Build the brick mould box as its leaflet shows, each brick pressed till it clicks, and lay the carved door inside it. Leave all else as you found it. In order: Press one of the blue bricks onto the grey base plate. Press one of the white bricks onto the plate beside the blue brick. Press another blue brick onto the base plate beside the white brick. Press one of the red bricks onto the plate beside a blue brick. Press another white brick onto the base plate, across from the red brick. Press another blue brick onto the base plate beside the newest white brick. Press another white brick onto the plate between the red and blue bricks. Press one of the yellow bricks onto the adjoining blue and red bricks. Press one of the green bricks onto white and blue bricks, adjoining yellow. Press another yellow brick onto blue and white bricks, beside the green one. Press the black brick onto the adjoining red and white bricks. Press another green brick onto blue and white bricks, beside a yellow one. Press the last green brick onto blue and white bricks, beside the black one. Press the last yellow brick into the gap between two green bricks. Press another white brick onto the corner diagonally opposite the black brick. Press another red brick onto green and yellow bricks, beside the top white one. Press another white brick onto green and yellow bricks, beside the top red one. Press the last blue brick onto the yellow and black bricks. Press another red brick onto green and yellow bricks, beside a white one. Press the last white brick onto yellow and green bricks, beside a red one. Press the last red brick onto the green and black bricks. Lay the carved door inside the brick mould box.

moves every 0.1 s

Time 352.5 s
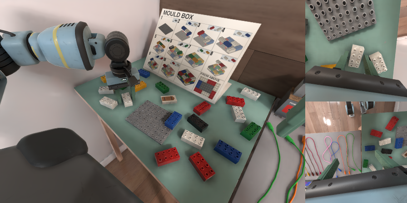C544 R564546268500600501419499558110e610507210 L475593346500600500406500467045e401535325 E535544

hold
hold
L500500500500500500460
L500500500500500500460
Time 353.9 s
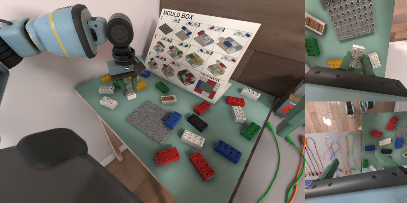C544 R564546268500600501419499558110e611507210 L481581343500600500410500456031e406529327 E535544

L544495480500482500500
L546499479500482500500
L545503480500481500500e542488508
L540506483501482500500
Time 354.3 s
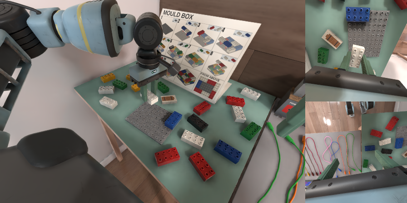C544 R564546268500600501419499558110e610507210 L500580335499600500426499433031e423524331 E535544

L531510487501485499500
L521515490500489499500
L510518495
L503517499
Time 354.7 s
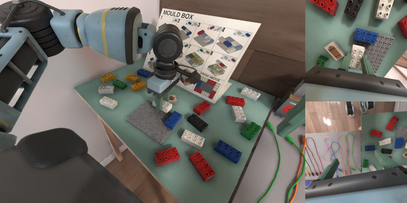C544 R564546268500600501419499558110e610507210 L510585330500600500438500422031e433524333 E535544

L500512500500500500500
L499507500
L500503500
hold
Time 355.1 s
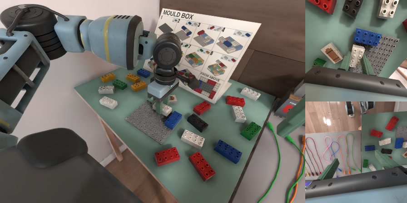C544 R564546268500600501419499558110e610507210 L510589330500600500438500422031e433526333 E535544

hold
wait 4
L504500497
L508500495500499500500
L506501496
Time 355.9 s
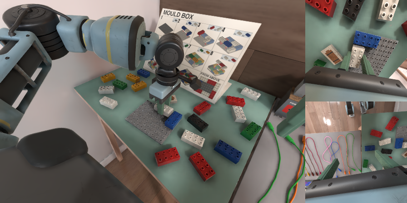C544 R564546268500600501419499558110e610507210 L512589329500600500438500421031e435526333 E535544

L503502498
L500504499
L500506500
L500511500
